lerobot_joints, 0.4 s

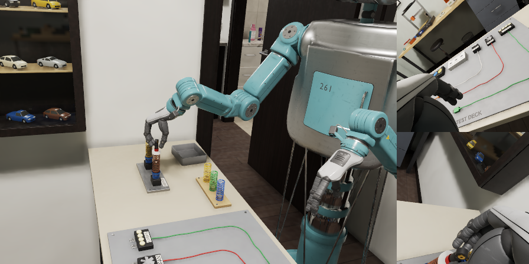R joints 38 10 -5 82 -23 -99 61, 554 -371 165, 0 0 -100, 37 -93 0, 19, tips 15 30 124, 24 64 125, 7 63 126. L joints 6 6 -18 132 -6 -96 17, 402 162 173, 0 0 -100, -100 0 0, 96, tips 15 12 123, 21 -106 124, 4 -106 125. Torso joints 366. Base. Camera 1147 507 645, -61 -69 -38, -76 64 6
{"right_j1.pos": 37.8, "right_j2.pos": 9.9, "right_j3.pos": -4.7, "right_j4.pos": 81.8, "right_j5.pos": -23.3, "right_j6.pos": -98.9, "right_j7.pos": 61.2, "right_grip.pos": 20, "right_thumb_x.pos": 14.9, "right_thumb_y.pos": 29.8, "right_thumb_z.pos": 124.5, "right_index_x.pos": 24.1, "right_index_y.pos": 63.9, "right_index_z.pos": 125.4, "right_middle_x.pos": 6.5, "right_middle_y.pos": 63.5, "right_middle_z.pos": 125.5, "left_j1.pos": 6.3, "left_j2.pos": 5.6, "left_j3.pos": -17.5, "left_j4.pos": 131.7, "left_j5.pos": -5.7, "left_j6.pos": -96.3, "left_j7.pos": 16.9, "left_grip.pos": 100, "left_thumb_x.pos": 15.1, "left_thumb_y.pos": 12.0, "left_thumb_z.pos": 123.1, "left_index_x.pos": 21.2, "left_index_y.pos": -105.7, "left_index_z.pos": 124.2, "left_middle_x.pos": 4.1, "left_middle_y.pos": -106.2, "left_middle_z.pos": 125.3, "t1.pos": 366.4, "forward.pos": 0.0, "left.pos": 0.0, "turn_left.pos": 0.0}

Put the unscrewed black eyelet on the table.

{"right_j1.pos": 37.8, "right_j2.pos": 9.9, "right_j3.pos": -4.7, "right_j4.pos": 81.8, "right_j5.pos": -23.3, "right_j6.pos": -98.9, "right_j7.pos": 61.2, "right_grip.pos": 3, "right_thumb_x.pos": 15.0, "right_thumb_y.pos": 37.6, "right_thumb_z.pos": 124.5, "right_index_x.pos": 24.2, "right_index_y.pos": 54.7, "right_index_z.pos": 125.5, "right_middle_x.pos": 6.5, "right_middle_y.pos": 53.5, "right_middle_z.pos": 125.7, "left_j1.pos": 6.3, "left_j2.pos": 5.6, "left_j3.pos": -17.5, "left_j4.pos": 131.7, "left_j5.pos": -5.7, "left_j6.pos": -96.2, "left_j7.pos": 16.9, "left_grip.pos": 100, "left_thumb_x.pos": 15.1, "left_thumb_y.pos": 12.0, "left_thumb_z.pos": 123.1, "left_index_x.pos": 21.2, "left_index_y.pos": -105.7, "left_index_z.pos": 124.2, "left_middle_x.pos": 4.1, "left_middle_y.pos": -106.2, "left_middle_z.pos": 125.3, "t1.pos": 366.4, "forward.pos": -0.1, "left.pos": -0.2, "turn_left.pos": 0.0}
